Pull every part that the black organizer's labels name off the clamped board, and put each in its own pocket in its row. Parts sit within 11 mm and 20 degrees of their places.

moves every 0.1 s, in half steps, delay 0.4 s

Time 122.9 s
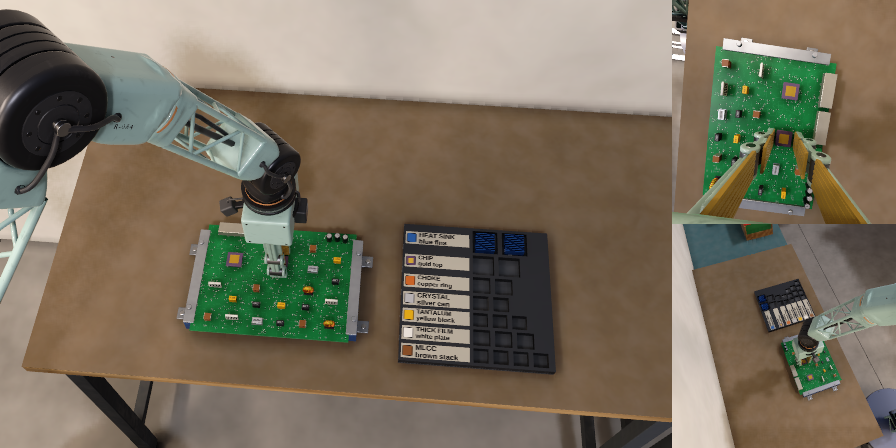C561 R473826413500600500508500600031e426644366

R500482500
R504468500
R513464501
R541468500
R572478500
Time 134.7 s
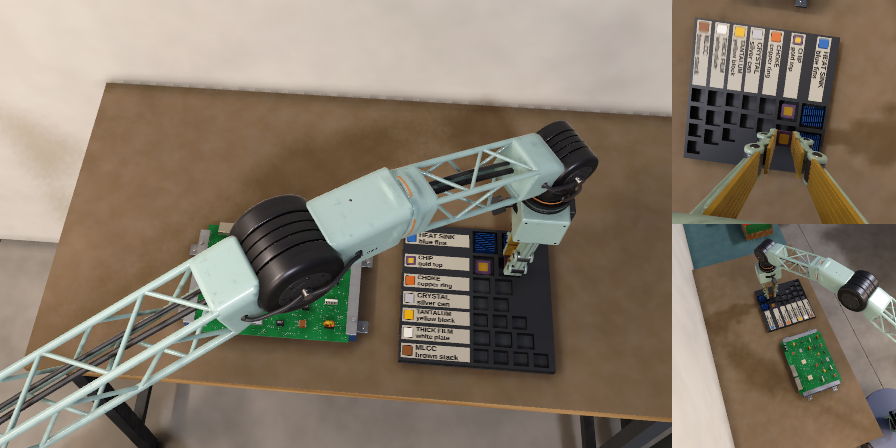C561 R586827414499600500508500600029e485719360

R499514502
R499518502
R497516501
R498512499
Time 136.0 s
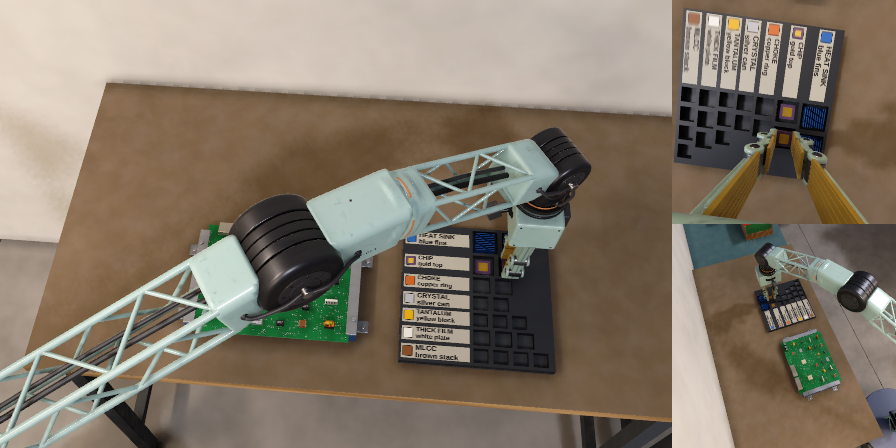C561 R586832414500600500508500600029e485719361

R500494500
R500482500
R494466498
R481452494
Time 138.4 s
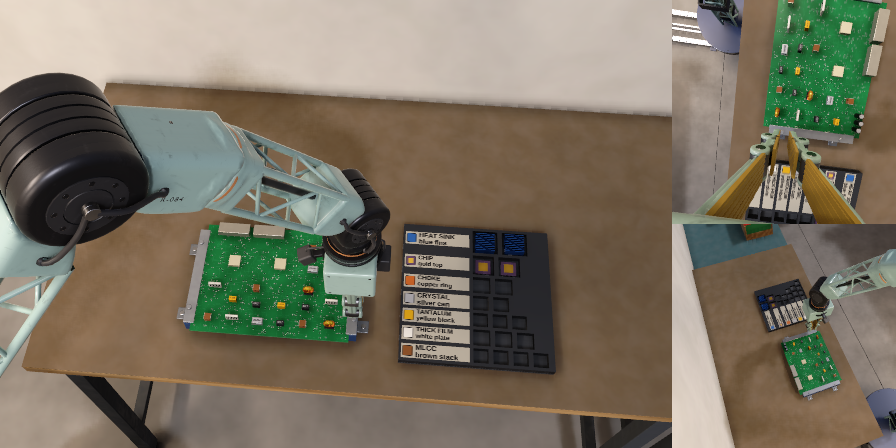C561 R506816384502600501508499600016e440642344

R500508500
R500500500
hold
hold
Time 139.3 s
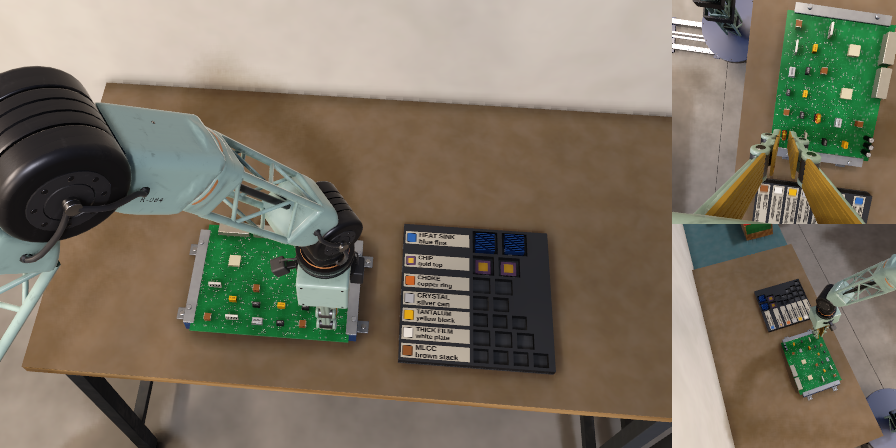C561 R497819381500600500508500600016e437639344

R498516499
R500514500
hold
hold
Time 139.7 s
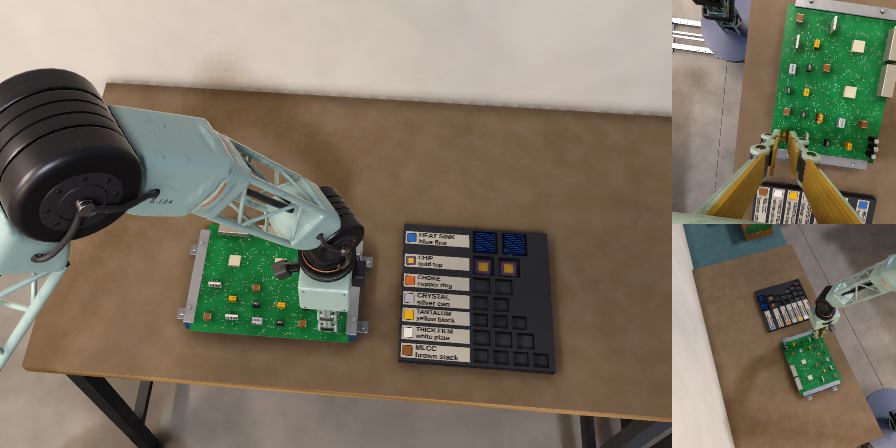C561 R497822381500600500508500600016e439642345

R500500500500500500484
hold
hold
hold
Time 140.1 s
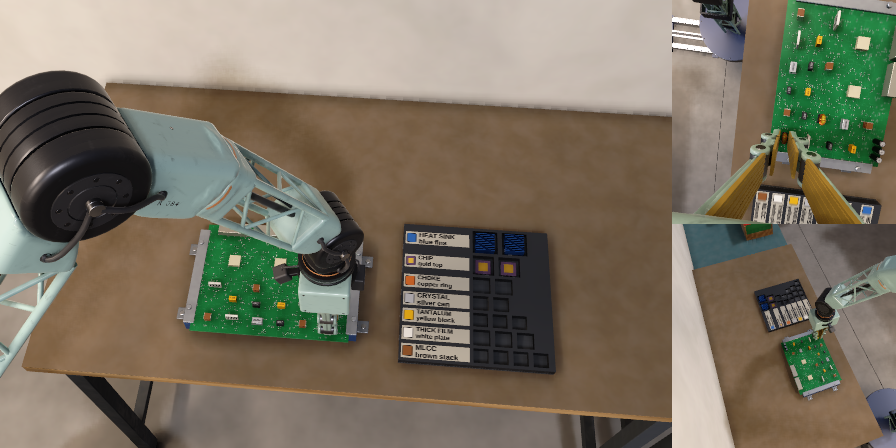C561 R497825381500600500508500600016e440643346

hold
hold
R500498500
R500492500
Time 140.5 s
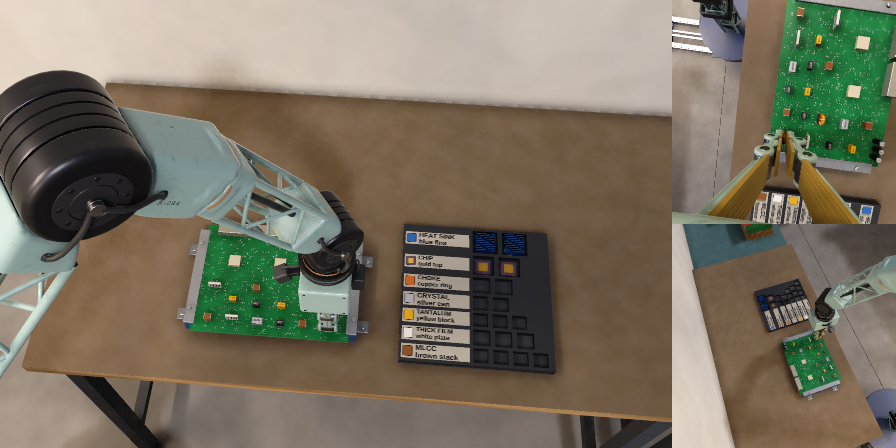C561 R497825381500600500508500600007e441643346

R500484500
R500470500
R507458503
R533460510
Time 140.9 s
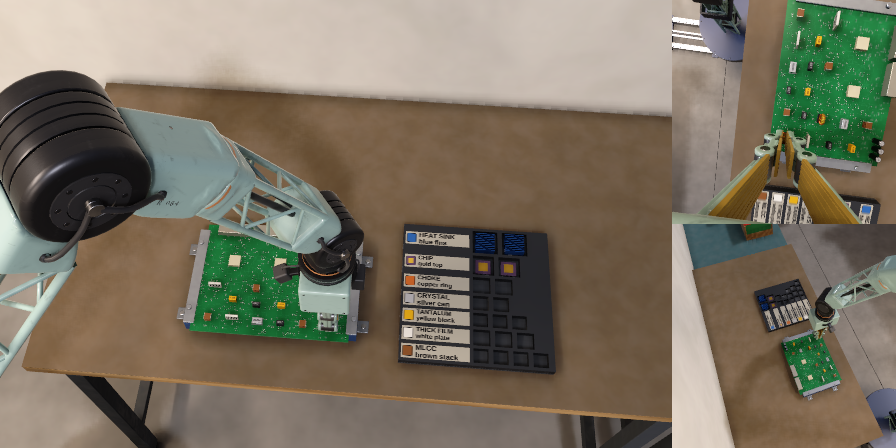C561 R497825381500600500508500600006e440643346

R564470518
R589488527
R605502534
R611508534
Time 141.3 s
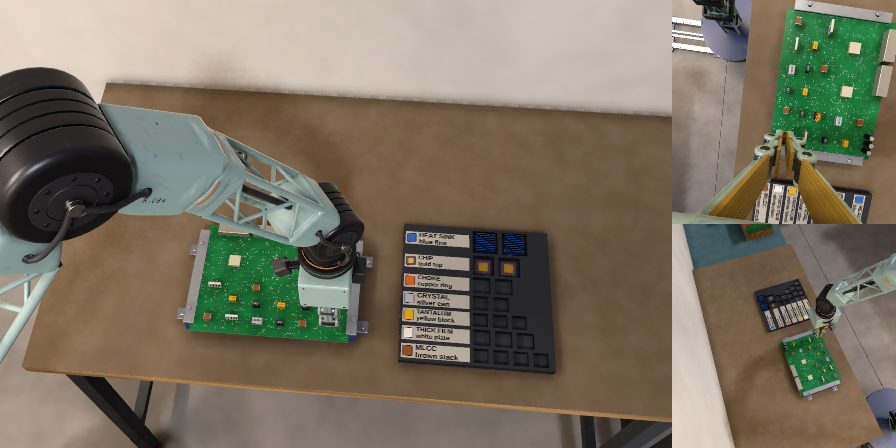C561 R498818381501600500508500600006e437640344

R613510535
R611508534
R611508534
R613508535
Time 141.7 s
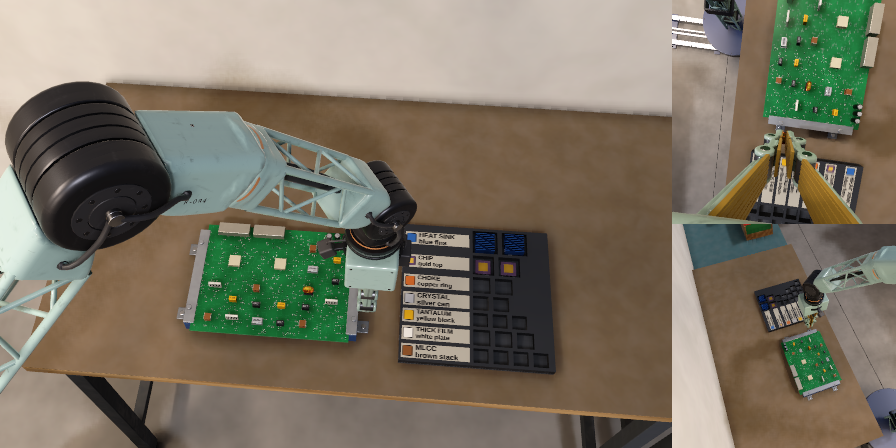C561 R517815387498600499508501600006e444646345

R613510535
R614510533
R609512531
R594520529
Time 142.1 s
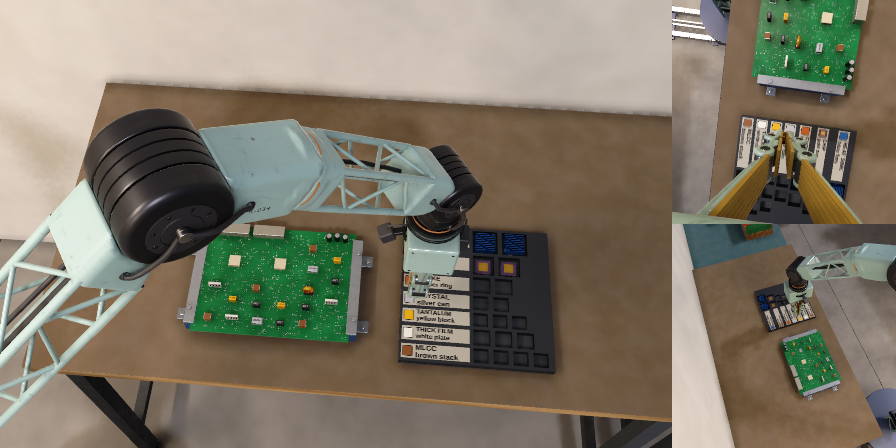C561 R543816396497600499508502600006e460665350

R572532524
R544536514
R519534506
R506520501
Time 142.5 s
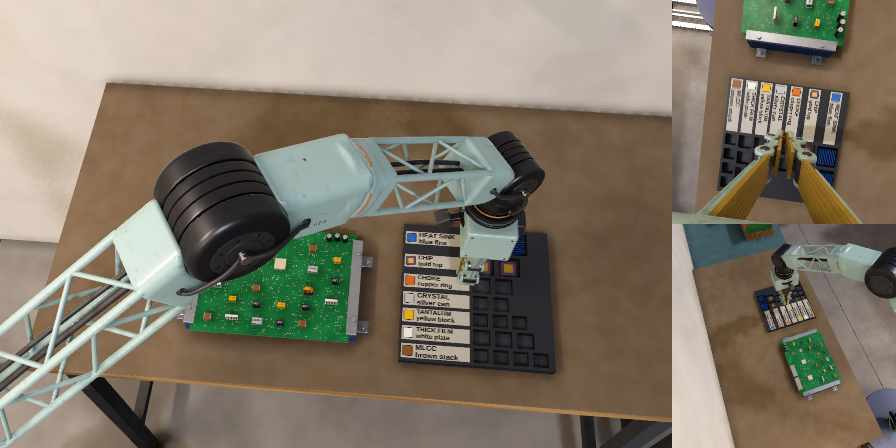C561 R563818402497600499508502600006e470680353

hold
R500500500
hold
hold
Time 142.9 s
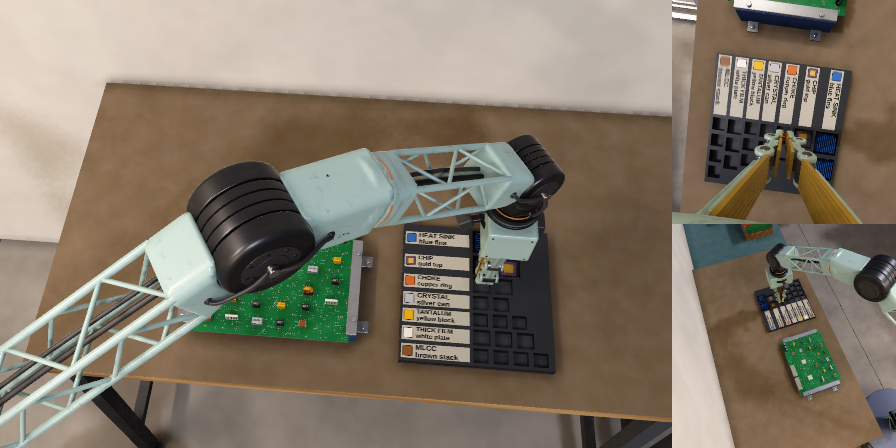C561 R571824404499600499508501600006e476692355

hold
R498512499
R499524497
R499530497
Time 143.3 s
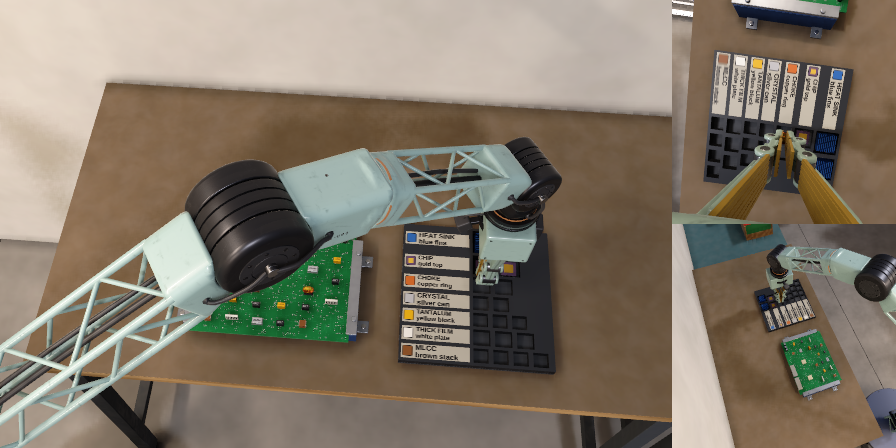C561 R571825404500600500508500600006e476692355

R500526500
R500518500
R500514500
hold
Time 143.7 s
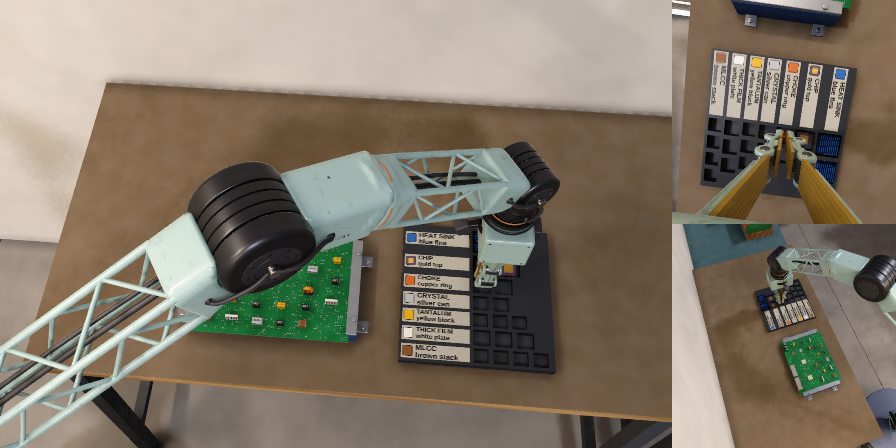C561 R571829404500600500508500600006e477694355

R500502500500500500510
hold
hold
hold
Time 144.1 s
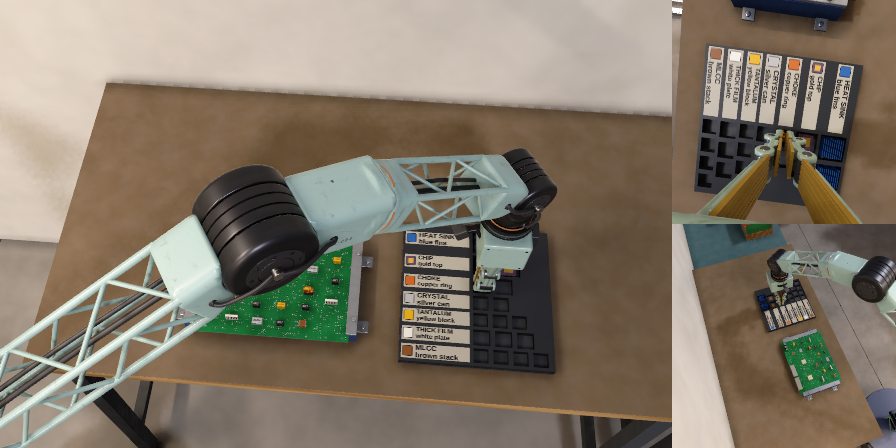C561 R571832404500600500508500600006e477695355

R500498500
R500488500
R497474501
R485456500
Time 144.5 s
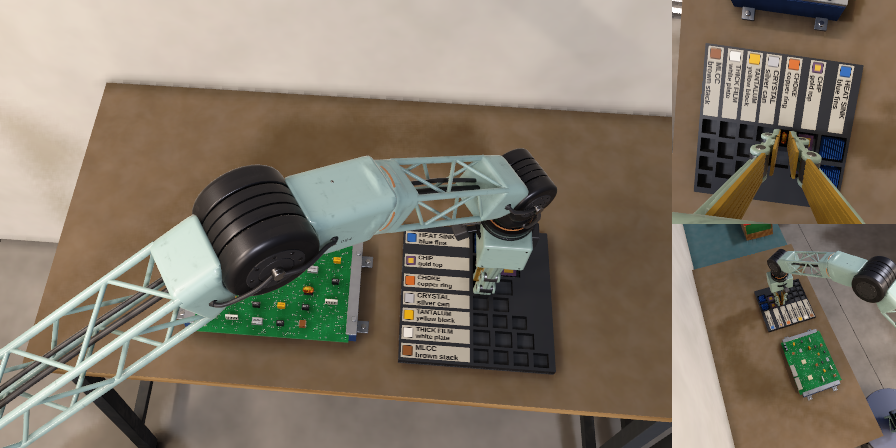C561 R571832404500600500508500600016e477695356

R466446499
R434454496
R407472493
R392486493
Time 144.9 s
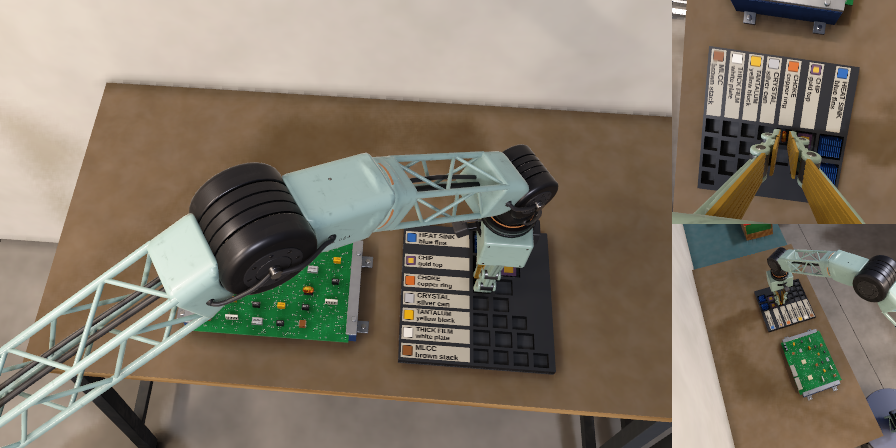C561 R570827404500600500508500600016e476691355

R388488493499500502500
R388490493
R388490493
R388490493
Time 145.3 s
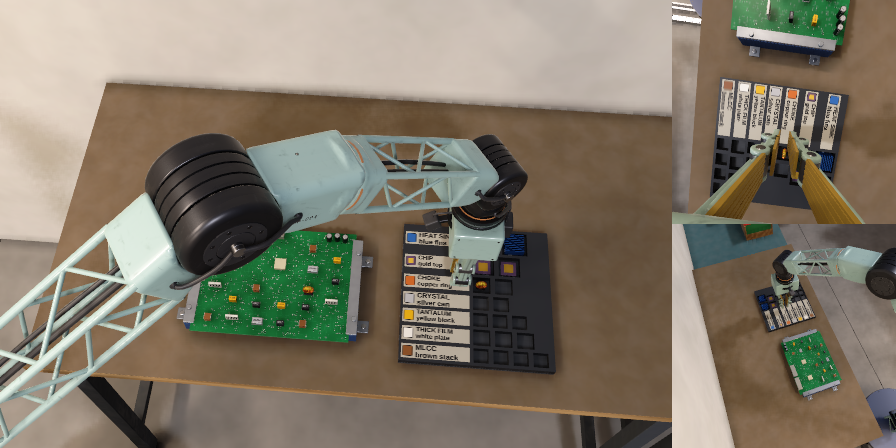C561 R553820403501600500508499600016e464673354

R388490492
R388490493
R388492493
R388492493
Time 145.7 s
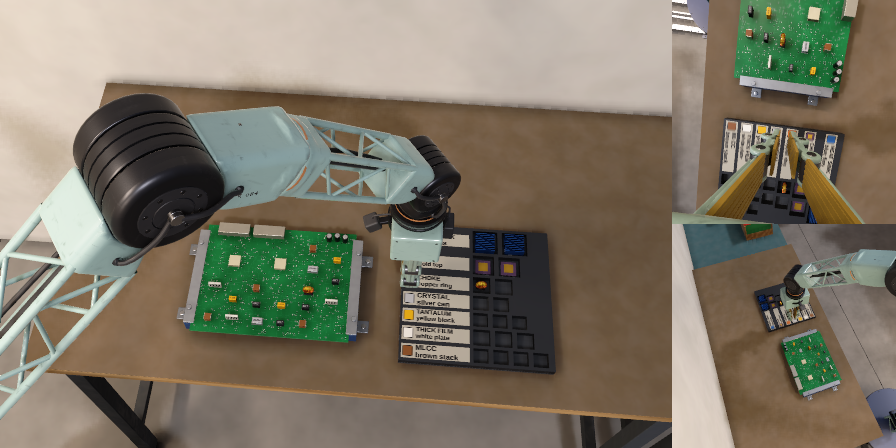C561 R532818401502600501508499600016e454660353

R390492492
R403496493
R419504496
R451514499
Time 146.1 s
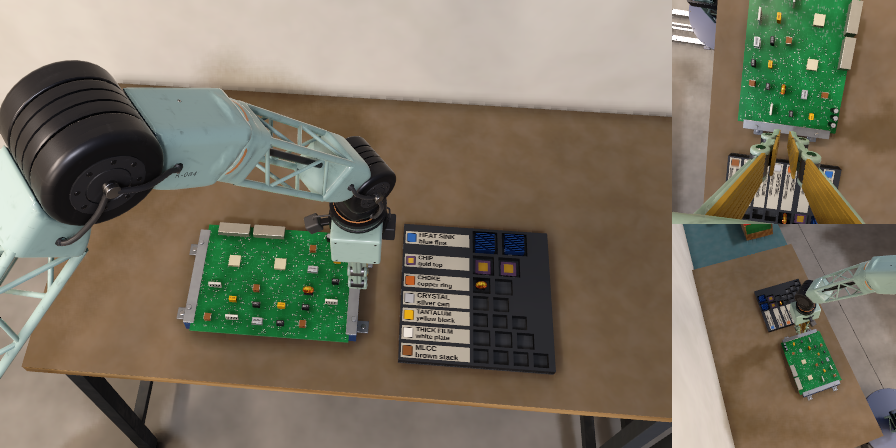C561 R507817400502600501508499600016e441647353

R477518499
R496516500
hold
hold
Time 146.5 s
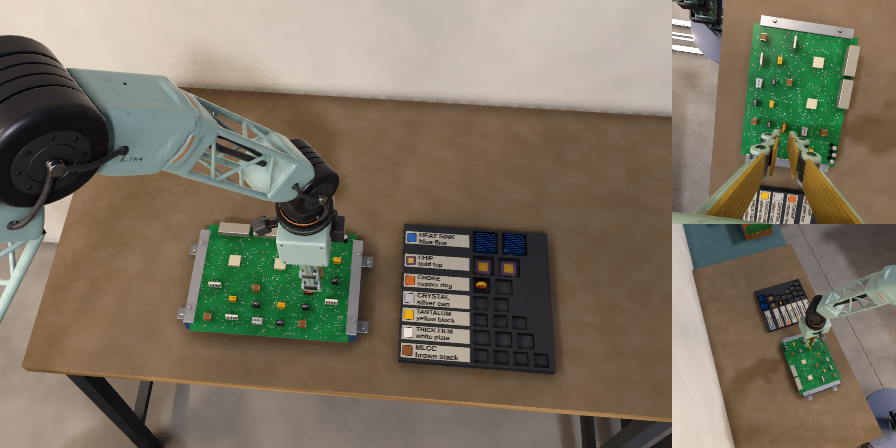C561 R487817398502600500508499600016e429639353

hold
R501512498
R501522498
R500526500
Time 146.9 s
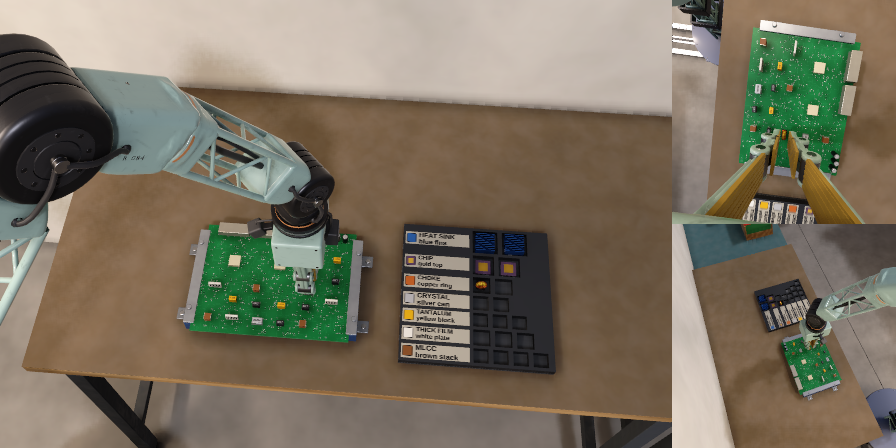C561 R487819398500600500508500600016e431640354

R500522500
R500516500
R500512500
R498506499
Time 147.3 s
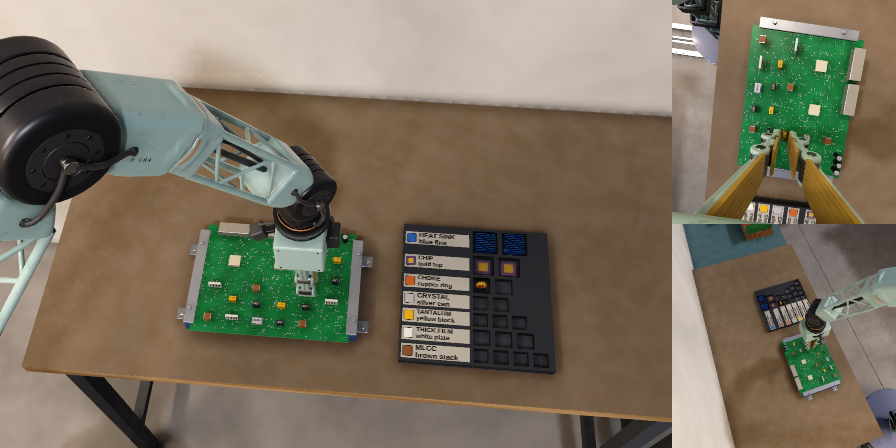C561 R487822398500600500508500600016e432642355

hold
hold
R502498501500500500484
hold
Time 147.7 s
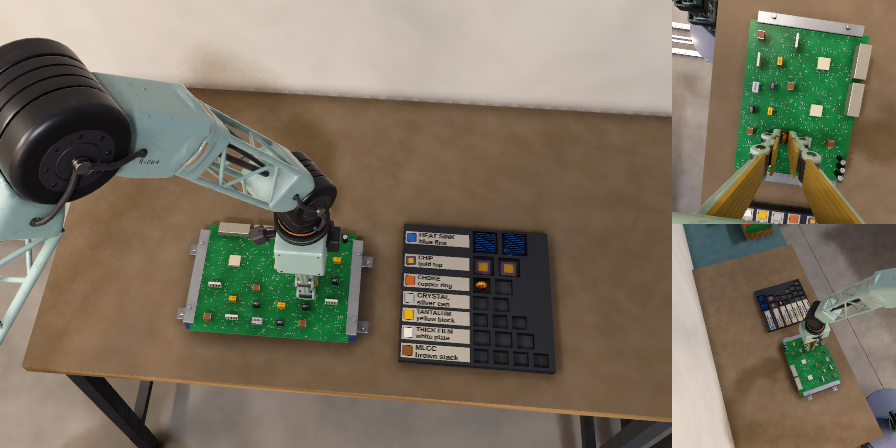C561 R487825398500600500508500600016e434644356

R500500500
hold
R500500500
R500494500
R500484500
